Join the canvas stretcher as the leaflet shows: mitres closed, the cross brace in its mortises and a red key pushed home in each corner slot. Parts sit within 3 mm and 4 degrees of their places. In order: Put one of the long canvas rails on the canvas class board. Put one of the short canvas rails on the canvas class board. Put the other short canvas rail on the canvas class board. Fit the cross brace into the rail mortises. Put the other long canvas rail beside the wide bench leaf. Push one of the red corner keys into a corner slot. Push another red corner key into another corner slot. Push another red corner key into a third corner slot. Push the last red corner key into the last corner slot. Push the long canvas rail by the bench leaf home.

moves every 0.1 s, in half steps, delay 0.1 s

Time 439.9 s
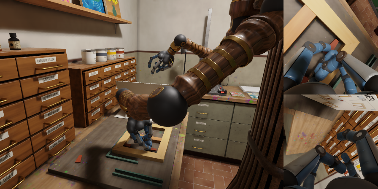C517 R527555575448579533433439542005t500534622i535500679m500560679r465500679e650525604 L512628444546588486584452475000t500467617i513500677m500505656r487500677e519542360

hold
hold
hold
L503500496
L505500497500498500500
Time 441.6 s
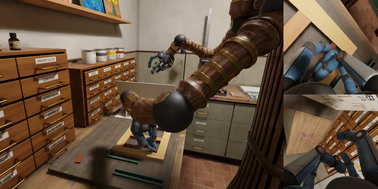C517 R527555575448579533433439542006t500534622i535500679m500560679r465500679e650525604 L518629442545588487585453476000t500467617i513500677m500505656r487500677e522544356

L509500495
L505500497
L504498498497500499500
L504498498496500500500
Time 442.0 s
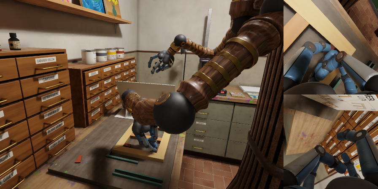C517 R527555575448579533433439542005t500534622i535500679m500560679r465500679e650525604 L519629442545588487585453476000t500468617i513500677m500505656r487500677e523545355

L502500499495500503500
L502500499495500503500e487490514
L502498499496500502500e488492511
L501498497
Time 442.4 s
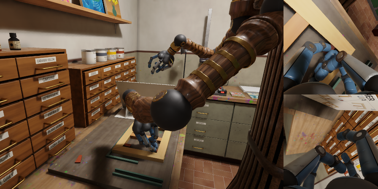C517 R527555575448579533433439542006t500534622i535500679m500560679r465500679e650525604 L519629442544588484586453478000t500467617i513500677m500505656r487500677e521544357

hold
hold
Lt500498505i506500500r497500500
Lt500499502i508500500r494500500
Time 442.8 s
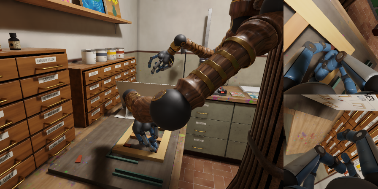C517 R527555575448579533433439542005t500534622i535500679m500560679r465500679e650525604 L519629442544588484586453478000t500467617i513500677m500505656r487500677e521544357

Lr492500500
Lt500499502i508500501r496500501
Lt500498503i502500502r502500502
Lt500498504r506500500
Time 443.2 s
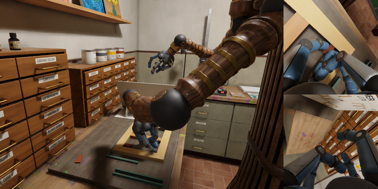C517 R527555575448579533433439542006t500534622i535500679m500560679r465500679e650525604 L519629442544588484586453478000t500468617i521500677m500506656r481500677e521544357

Lr505500500
Li498500501r502500501
Lt500499505
hold
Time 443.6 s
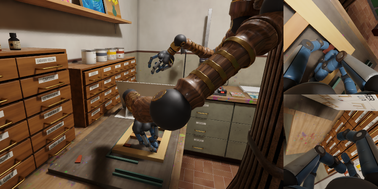C517 R527555575448579533433439542006t500534622i535500679m500560679r465500679e650525604 L519629442544588484586453478000t500467617i521500679m500505656r485500678e521544357

Lt500499502
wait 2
L501492497t500499503
L501484497t500498504
L501470497
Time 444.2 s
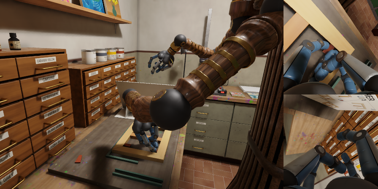C517 R527555575448579533433439542005t500534622i535500679m500560679r465500679e650525604 L519628442544588484586453478000t500467617i520500679m500506656r485500679e521543357

L501458497500498500500
L489456492503492505500t500499505
L473462487507482512500
L454474482511466521500t500499502
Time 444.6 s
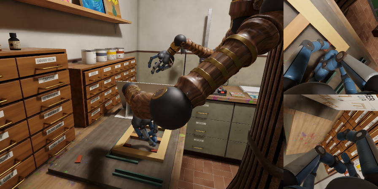C517 R527555575448579533433439542006t500534622i535500679m500560679r465500679e650525604 L517620442542590487588457481000t500467618i520500679m500505656r485500679e521541354

L438486477514454531500e538500427
L425494474516444539500e555510421
L420496473517436545500t500499503e568522425
L418498474516434543500
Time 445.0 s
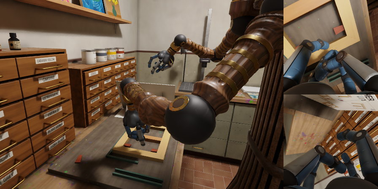C517 R527555575448579533433438542006t500534622i535500679m500560679r465500679e650525604 L501617438519598508597480513000t500467617i520500679m500506656r485500679e529542339

L414500476516434539500t500498505
L413500478514434531500
L412500479514436522500e547540502
L409500479514438509500e525532516
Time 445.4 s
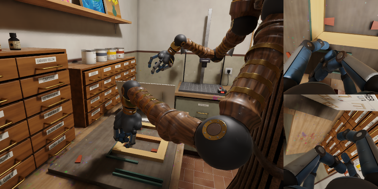C517 R527555575448579533433438542005t500534622i535500679m500560679r465500679e650525604 L481617433487597520582499558000t500467618i520500679m500505656r485500679e544550330

L406502478516442496500t500499502e504524529
L406502478520446482500m500510493e485514535
L404500477523450474500e466500539
L403500475524454469500t500499503m500510492e454488541
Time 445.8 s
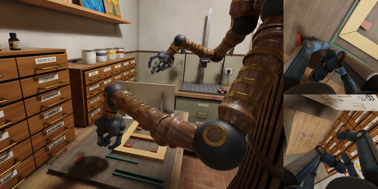C517 R527555575448579533433439542006t500534622i535500679m500560679r465500679e649525604 L460617428485595526549485586000t500467617i520500679m500505657r485500679e545555335

L404500474527456465500e446480543
L407500475527458470500t500498504e445476541
L413500478523460474500e448474539
L431504482517466482500e460480535
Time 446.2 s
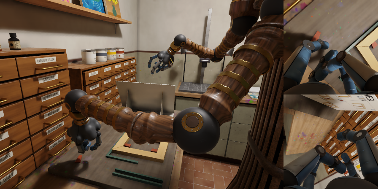C517 R527555575448579533433439542005t500534622i535500679m500560679r465500679e650525604 L440617423498591541513460591000t500467617i520500679m500505656r485500679e534551343

L450510488512474489500e474488528
L473518492505484497500t500499502e485496519
L489526497501492502500m500510492
L500524500
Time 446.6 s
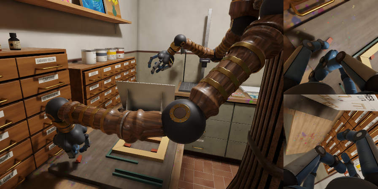C517 R527555575448579533433439542006t500534622i535500679m500560679r465500679e650525604 L430621421498588547494453588000t500467618i520500679m500505657r485500679e528547349

L503516501t500499503
L502506499t500499504
hold
hold
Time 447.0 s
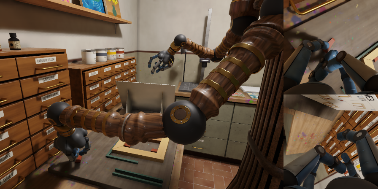C517 R527555575448579533433439542005t500534622i535500679m500560679r465500679e650525604 L430624421497588547494453588000t500467617i520500679m500505656r485500679e529549350

Lt500499505
hold
Lt500499502
L503498501
hold
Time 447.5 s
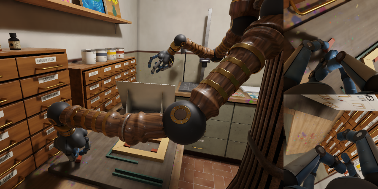C517 R527555575448579533433439542005t500534622i535500679m500560679r465500679e650525604 L430624421497588547494453588000t500467617i520500679m500505656r485500679e529549350

Lt500499503
Lt500498504
hold
hold
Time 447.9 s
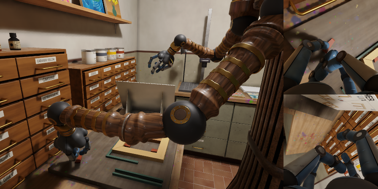C517 R527555575448579533433439542006t500534622i535500679m500560679r465500679e650525604 L430624422497588547494453588000t500467617i520500679m500505656r485500679e529549350

Lr495500500
hold
Lt500499502
hold
hold
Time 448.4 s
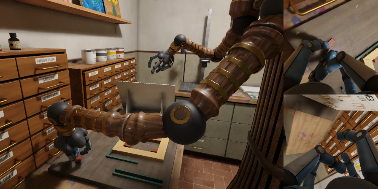C517 R527555575448579533433439542005t500534622i535500679m500560679r465500679e650525604 L430624422497588547494453588000t500467618i520500679m500505657r481500679e529549350

Lt500499503
hold
Lt500498504
hold
Lt500499505
hold
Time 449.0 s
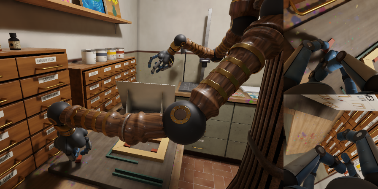C517 R527555575448579533433439542005t500534622i535500679m500560679r465500679e650525604 L430624422497588547494453588000t500467617i520500679m500505656r480500679e529549350

Lt500499502
hold
L502502499
L502506499t500499503
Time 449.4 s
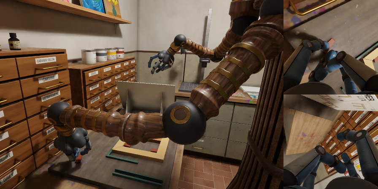C517 R527555575448579533433439542006t500534622i535500679m500560679r465500679e650525604 L430624422497588547494453588000t500467617i520500679m500505656r480500679e529549350

L502514499
L502520499t500498504
L504522498500502500500
L504522498t500499505
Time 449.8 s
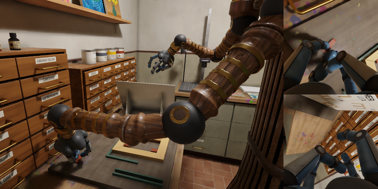C517 R527555575448579533433439542005t500534622i535500679m500560679r465500679e650525604 L430627422497588547494453588000t500467617i520500679m500505656r480500679e529549352

L502516499
L502508499t500499502
L502502499
hold
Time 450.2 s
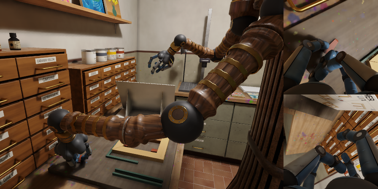C517 R527555575448579533433439542006t500534622i535500679m500560679r465500679e650525604 L430631422498588547495453588000t500467618i520500679m500505656r480500679e528550353

Lt500499503
hold
Lt500498504i492500499r508500499
Li484500491r516500491
Lt500499505i484500491r516500491
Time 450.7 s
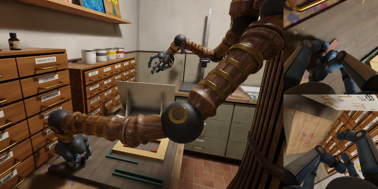C517 R527555575448579533433439542006t500534622i535500679m500560679r465500679e650525604 L430631422497588547495453588000t500467617i518500679m500505656r481500679e529550353

Li484500490r516500490
Lt500499502i484499490
Lr515501490
hold
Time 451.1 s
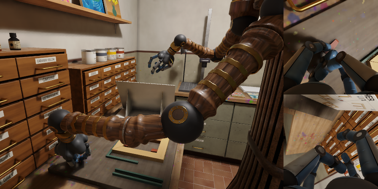C517 R527555575448579533433439542005t500534622i535500679m500560679r465500679e650525604 L430631422497588547495453588000t500467618i513501677m500505656r487499676e529550353

Lt500499503
hold
Lt500498505
hold
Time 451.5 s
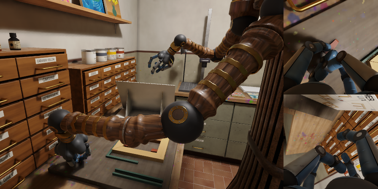C517 R527555575448579533433439542006t500534622i535500679m500560679r465500679e650525604 L430631422497588547495453588000t500467617i513501677m500505656r487499676e529550353

hold
hold
L502496499
L502494499
L502490499
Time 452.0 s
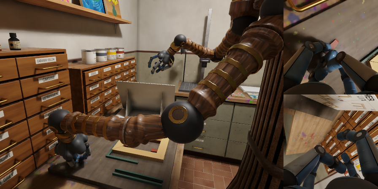C517 R527555575448579533433439542005t500534622i535500679m500560679r465500679e650525604 L430631422497588547495453588000t500467618i513501677m500504657r487499676e528550353

L504484498
L504478498
L502472499e492488493
L502462499e490484490
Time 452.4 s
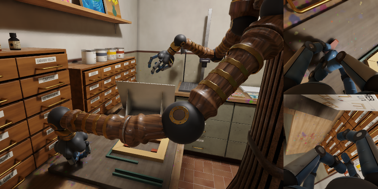C517 R527555575448579533433439542005t500534622i535500679m500560679r465500679e650525604 L430628422497588547495453588000t500466617i513501677m500504657r487499676e529550352

L504454498
L505454502502502499500
L513460507500508500500
L531470520497516504500
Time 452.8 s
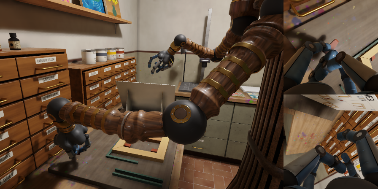C517 R527555575448579533433439542006t500534622i535500679m500560679r465500679e650525604 L430619422498588547495453588000t500467618i513501677m500504657r487499676e529548349

L553482535493524508500
L576492552487532518500e521516489
L592494566480538527500e529520487
L604496571477540533500e531524490
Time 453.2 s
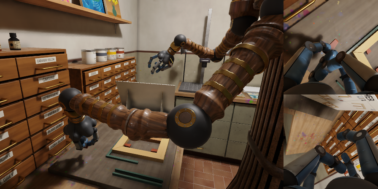C517 R527555575448579533433439542005t500534622i535500679m500560679r465500679e650525604 L441615429498591542514459590000t500466618i513500677m500504657r487500676e532550346

L605498573477542537500e530524493
L604500571479542536500e523518497
L604500571483544532500e512510501
L601500570485548524500e497500506
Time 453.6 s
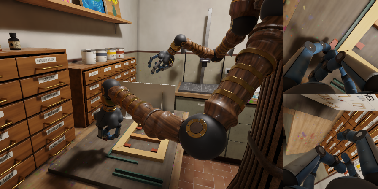C517 R527555575448579533433439542006t500534622i535500679m500560679r465500679e650525604 L463615445483594528550484585000t500467618i513500677m500504657r487500676e540555344

L600500569487552514500e478490514
L598498568488558499500e461480525
L595498567491562487500e446472538
L593498568490564473500e432464559
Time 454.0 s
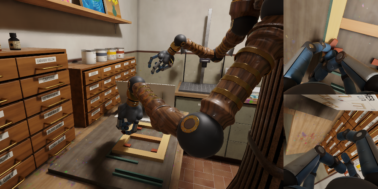C517 R527555575448579533433439542005t500534622i535500679m500560679r465500679e650525604 L484615461482595526580499559000t500466618i513500677m500504657r487500676e536554346

L590498570488564465500e428466586
L582496567486562462500e440476607
L577498563484558461500
L573498560485552463500
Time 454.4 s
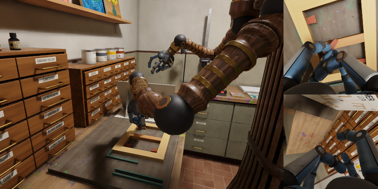C517 R527555575448579533433439542006t500534622i535500679m500560679r465500679e649525604 L504615476514597518597483517000t500466617i513500677m500504657r487500676e523548363

L570498558485548467500
L566498551487546471500
L557502542489536479500
L541508530492526486500e493484581
